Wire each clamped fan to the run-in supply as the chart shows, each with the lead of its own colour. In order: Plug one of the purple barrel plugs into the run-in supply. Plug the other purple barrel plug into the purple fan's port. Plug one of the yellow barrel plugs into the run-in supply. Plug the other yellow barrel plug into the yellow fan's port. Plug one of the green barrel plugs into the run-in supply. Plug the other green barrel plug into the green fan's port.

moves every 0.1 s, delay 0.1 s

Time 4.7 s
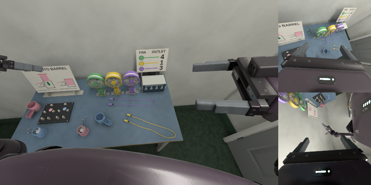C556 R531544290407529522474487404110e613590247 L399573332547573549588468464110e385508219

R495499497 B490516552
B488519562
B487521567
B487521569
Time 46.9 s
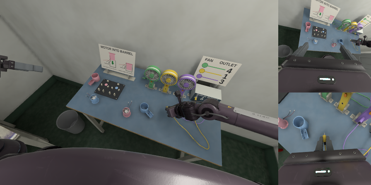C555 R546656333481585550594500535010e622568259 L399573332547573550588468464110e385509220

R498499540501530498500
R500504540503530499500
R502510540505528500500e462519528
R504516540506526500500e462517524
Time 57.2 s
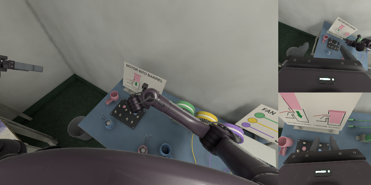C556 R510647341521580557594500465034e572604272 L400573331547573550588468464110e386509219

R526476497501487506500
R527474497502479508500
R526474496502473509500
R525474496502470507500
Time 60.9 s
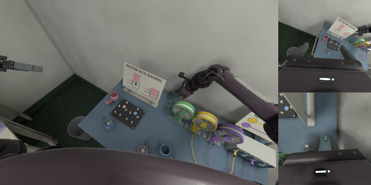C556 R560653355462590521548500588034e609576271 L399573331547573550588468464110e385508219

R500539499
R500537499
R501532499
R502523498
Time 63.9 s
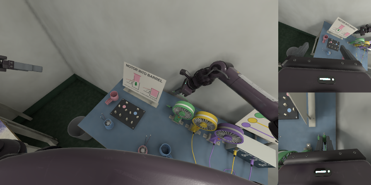C556 R560648355462590521549500587010e612573271 L399573331547573550588468464110e385508219

R498439499503502502500e510478498
R496439499506503503500e513474495
R493440498508504505500e514476491
R490440498509505508500e514479487
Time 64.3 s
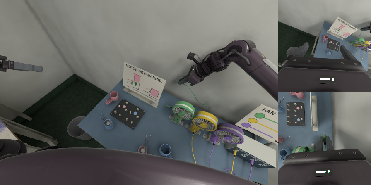C556 R559618355461588527551496586010e617563269 L399573331547573550588468464110e385509219

R488440498511505512500e515486480
R486442498513504516500
R485444498515503519500
R485446497516502522500
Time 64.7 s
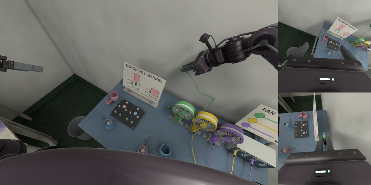C556 R554592354450575544559492581010e624557261 L399573331547573550588468464110e385509219

R486448497517501524500
R486449497517499526500
R487450497517498526500
R488451497517497526500
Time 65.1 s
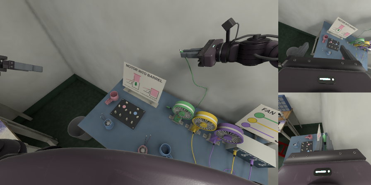C556 R547569354430541559562494578010e628559247 L399573331547573550588468464110e385509219

R488450496517496526500
R488448495516496526500
R488445494515496524500
R488444493513495521500
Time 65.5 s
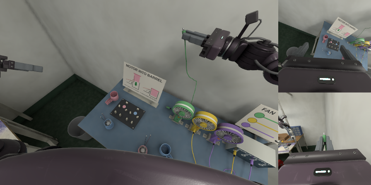C556 R541547352420497559560498580010e629564242 L399573332547573550588468464110e385509219

R489450493510495516500
R491458495507497512500
R494469496504499507500
R497480497
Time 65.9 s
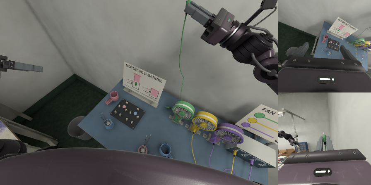C556 R537527350420470552555500584010e625571248 L399574332547573550588468464110e385509219

R499489497
hold
hold
hold
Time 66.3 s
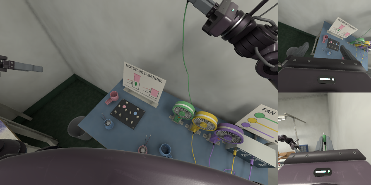C556 R535520349421466551554500584010e624571250 L399573331547573550588468464110e385509219

hold
hold
hold
R501500498
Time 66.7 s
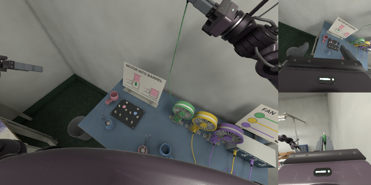C556 R535520349421466551554500584010e624571250 L399573331547573550588468464110e385509219

hold
R501500499
hold
hold
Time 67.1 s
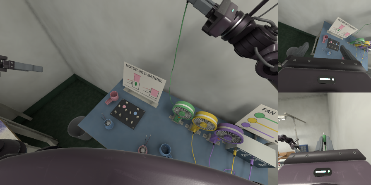C556 R535520349421466551554500584010e624571250 L399573331547573550588468464110e385509219

hold
hold
hold
hold
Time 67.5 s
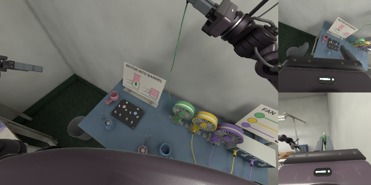C556 R535520349421466551554500584010e624571250 L399573331547573550588468464110e385509219

hold
hold
hold
B494501500
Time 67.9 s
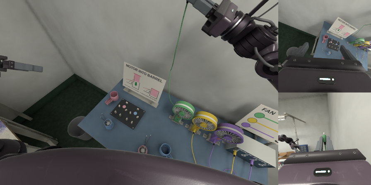C556 R535520349421466551554500584010e624571250 L399573331547573550588468464110e385509219

B483504500
B470506500
R498496491501500500500 B458509500
R497496490 B448511500
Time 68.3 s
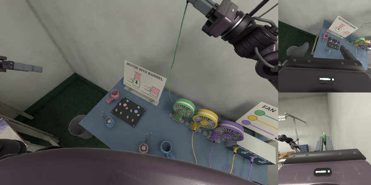C556 R535521348421466551554501584010e623571247 L399574330547574549588468464110e385508216

R498498494 B442512500
B440512500
B440512500
B443512500
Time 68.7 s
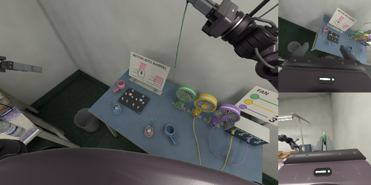C555 R535520349421466551554500584010e624571250 L399573331547573550588468464110e386509219

B449511500
B457509500
B467507500
B479505500
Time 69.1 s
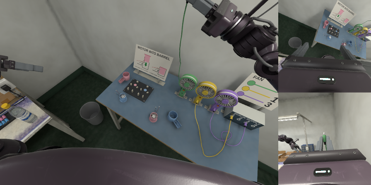C555 R535520350421466551554500584010e624571251 L399574332547573550588468464110e386509221

hold
hold
hold
hold
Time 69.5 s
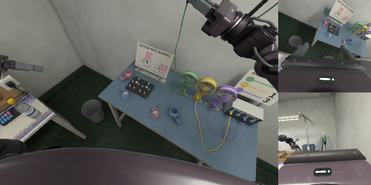C555 R535520350421466551554500584010e625571252 L399573332547573550588468464110e386509222

hold
hold
hold
hold
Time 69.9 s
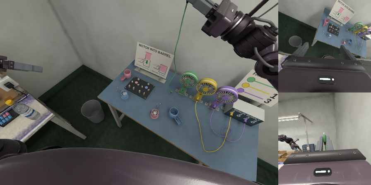C556 R535520349421466551554500584010e624571249 L399573331547573550588468464110e385508219

hold
hold
hold
hold
